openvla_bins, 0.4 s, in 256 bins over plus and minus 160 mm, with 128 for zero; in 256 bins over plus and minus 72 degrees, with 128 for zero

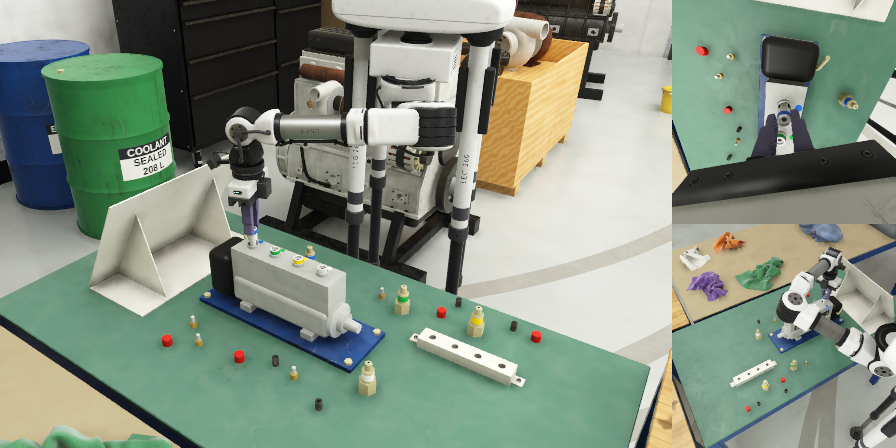R -182 5 1228, -1 87 49, 24 -47 85, 19. Base. Camera 809, 1 -87 -48

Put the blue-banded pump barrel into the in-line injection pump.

127 142 136 128 128 128 1 128 128 128
